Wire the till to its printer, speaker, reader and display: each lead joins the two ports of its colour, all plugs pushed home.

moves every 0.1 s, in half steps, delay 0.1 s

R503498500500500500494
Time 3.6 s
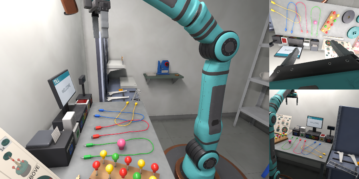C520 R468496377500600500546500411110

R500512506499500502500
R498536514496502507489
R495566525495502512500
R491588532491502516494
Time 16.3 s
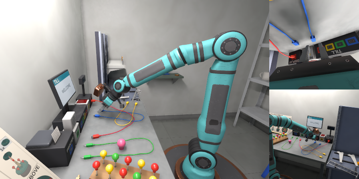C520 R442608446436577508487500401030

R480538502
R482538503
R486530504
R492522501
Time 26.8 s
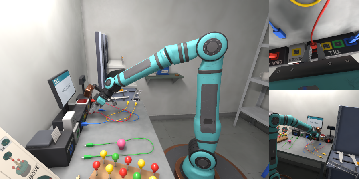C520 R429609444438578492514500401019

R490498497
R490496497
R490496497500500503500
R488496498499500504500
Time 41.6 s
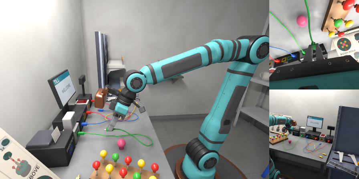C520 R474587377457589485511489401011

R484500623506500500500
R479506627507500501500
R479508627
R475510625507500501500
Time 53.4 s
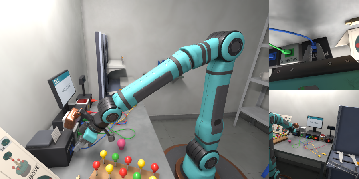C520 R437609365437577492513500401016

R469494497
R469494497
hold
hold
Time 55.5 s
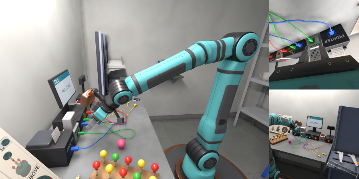C520 R449591390438577512479499402031

R542462630503550500500
R543472631503550500500
R545480633503550500500
R546490634501550498500
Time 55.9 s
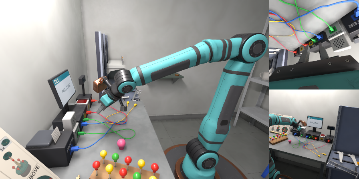C520 R457585413445577531450499413031

R546496634501550498500
R546498634501550498500
R546498634501550498500
R549500634501548498500
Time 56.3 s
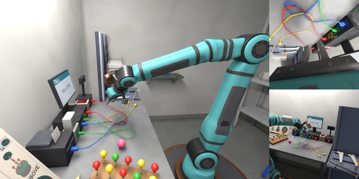C520 R465584437457578546426499432031

R548506632501548498500
R547516630503550500500
R547528627501550498500
R547544621501550498500
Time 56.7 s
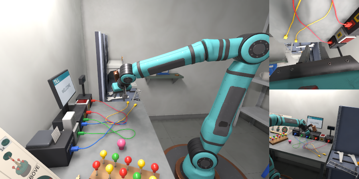C520 R473586460473578556410499457031

R545558617500550500500
R541568609501548498500
R539568599501544498500
R534562587501536498500
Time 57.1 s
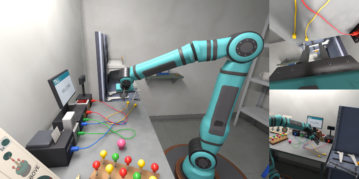C520 R481596481491578561401499486031

R530554573501526498500
R522542558
R516532543502506501500
R511518525
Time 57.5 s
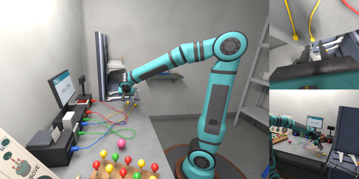C520 R485606494500578562400500501031

hold
hold
hold
R504512508501500498500
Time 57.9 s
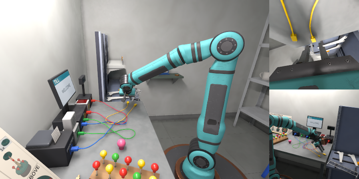C520 R486608496500578563400499501031

R504528517
R503538521
R502536520
R501530514
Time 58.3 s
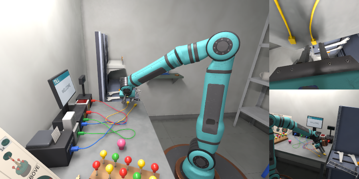C520 R486614499501578563400500501031

R504522511
R503512505
hold
hold
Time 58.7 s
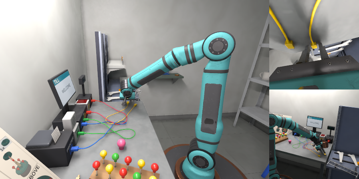C520 R486617501501578563400500501031

R503496500500502500469
hold
hold
R501498498
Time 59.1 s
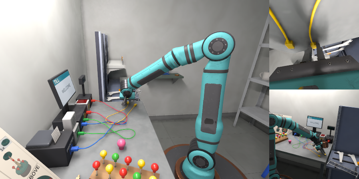C520 R486617501501578563400500502016

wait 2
R495482496500494500500
R487466491500486500500
R475452484500472500500
R464450477500460500500
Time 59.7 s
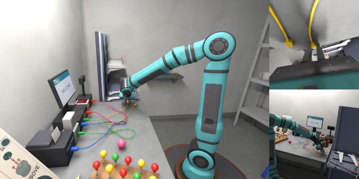C520 R485614500498578563400501497016

R449452470499446502500
R437456462499436502500
R428464455500430503500
R423472448500428503500
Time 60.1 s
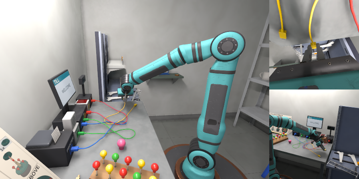C520 R475606494478578558407501464016

R420484445500430503500
R420490445499430502500
R426494448499436502500
R434494451499440502500
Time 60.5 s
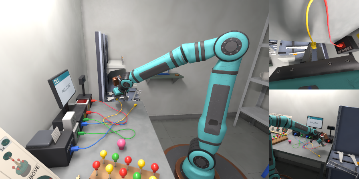C520 R461603485455578544431501428016

R438494453499442502500
R440496454499444502500
R441496452499444502500
R439498451499442502500
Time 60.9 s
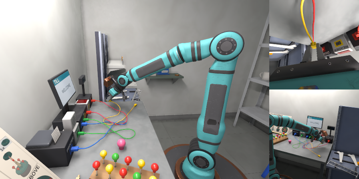C520 R449603477443578525461501408016

R436500448499438502500
R438506453499440502500
R446508459497446503500
R455516470497460503500
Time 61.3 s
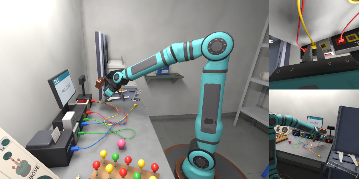C520 R438604468438578503496501400016

R463524479497472500500
R468526486498484499500
R471520491
R478508495
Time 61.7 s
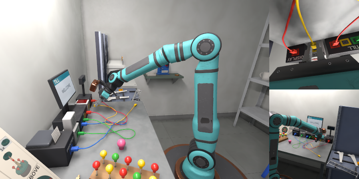C520 R430608465438578492513500401016

hold
hold
hold
hold
R497496500500500503500
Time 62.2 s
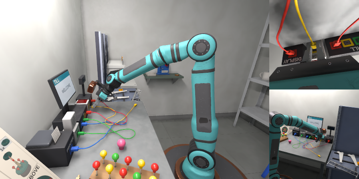C520 R428609464438578491514500401016

R494496500
R492496501
R490496499
R488496498
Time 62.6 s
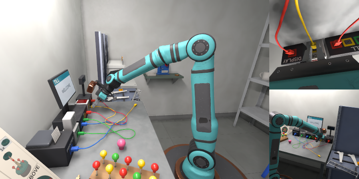C520 R426609464437577491514500401016

R488496498500500503500
R488494498500500506500
R486494498
R481494497499502507500
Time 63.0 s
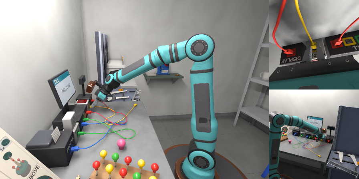C520 R425609464437577491514500401016

R479494497
R479494497
R476494498
R473494498501500508500
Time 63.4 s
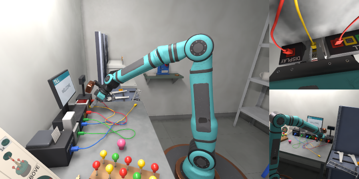C520 R424609464437578491514500401016

R470494495
hold
hold
hold
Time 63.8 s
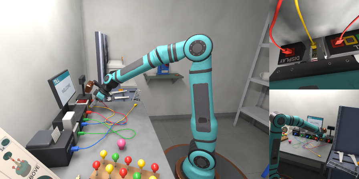C520 R423609464437578491514500401016

hold
hold
R488494498500502506500
R497496500502502501500
R500496500
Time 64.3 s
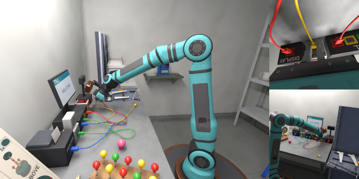C520 R423609464438578491514500401016

R500496500502502501510
hold
hold
hold
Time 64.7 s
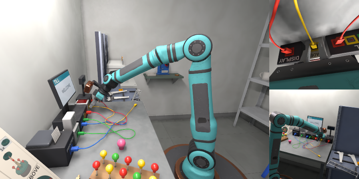C520 R422609464437578492513501401026

R506494500
R520482501500502500500
R535468506500506500500
R546464510499518502500
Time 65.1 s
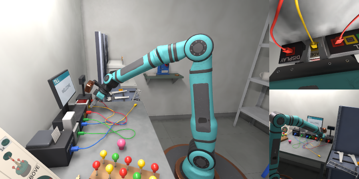C520 R425607464437578493512501401026

R548470515500532500500
R553478518500546500500
R557482520500554500505
R560486522500556500500
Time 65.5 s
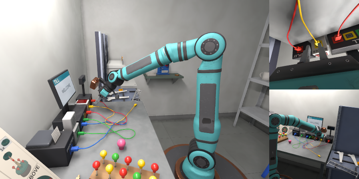C520 R434602468437577508487500401031

R560490522500554500500
R559494524500552500500
R563498522498552499500
R563496522498554499500
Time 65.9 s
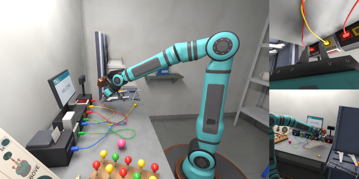C520 R445602472443578528455499411031

R567498523500556500500
R573496525501560498500
R580498526501566498500
R584498527500572497500
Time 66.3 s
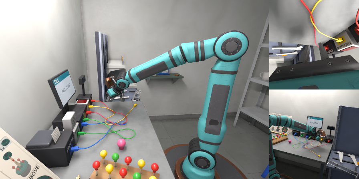C520 R458602476457578546426499432031

R589500528500574500500
R592502528500574500500
R594506525498576499500
R591510522498576499500
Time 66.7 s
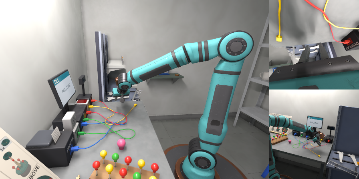C520 R473602481481578559404498472031

R590512521500574497500
R587514519500570497500
R579516515497564497500
R569514511498556499500
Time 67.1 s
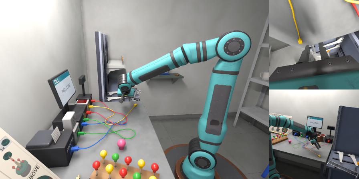C520 R488605485508579561401498515031

R558514510498546499500
R550512509500530497500
R543512508498516499500
R532506506498506499500
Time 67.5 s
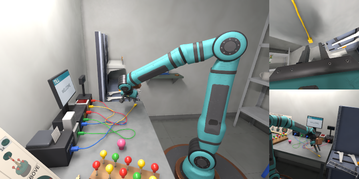C520 R498608486521579558407499536031

R517502501
hold
hold
hold
